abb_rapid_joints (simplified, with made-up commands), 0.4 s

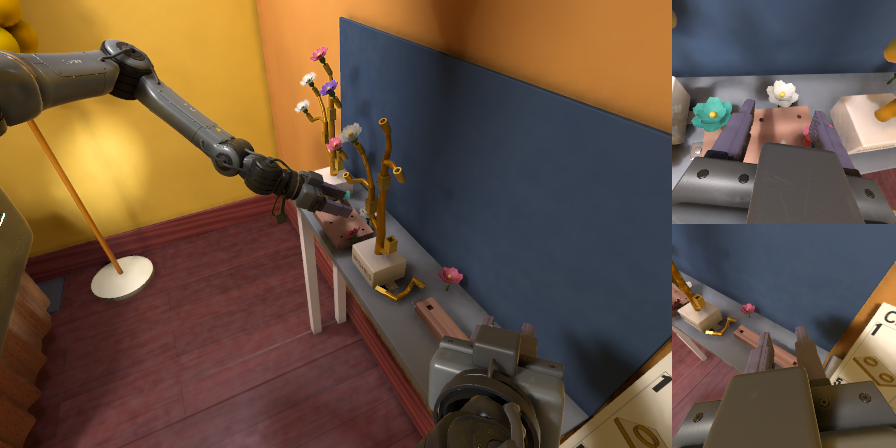R joints 10 57 -1 123 -47 -17 59, 552 -267 280, 78 47 -41, 59 -78 23, 27. L joints 77 58 -117 103 10 -30 89, 617 260 92, 84 -22 -50, -26 -97 -1, 64. Torso joints 416. Base. Camera 304 -388 616, 32 70 -64, 90 -43 -3
T_ROB_R: MoveAbsJ [9.6,57.2,-0.7,123.1,-46.9,-17.4,59.5], v10, fine, tool0;
T_ROB_R: g_MoveTo 27.1;
T_ROB_L: MoveAbsJ [76.6,58.2,-116.7,102.9,10.1,-30.3,88.8], v10, fine, tool0;
T_ROB_L: g_MoveTo 63.9;
Set_torso [416.0];
Set_base [0.0,0.0,0.0];

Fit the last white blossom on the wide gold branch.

T_ROB_L: MoveAbsJ [73.8,52.6,-115.0,94.1,9.8,-27.4,91.5], v100, fine, tool0;
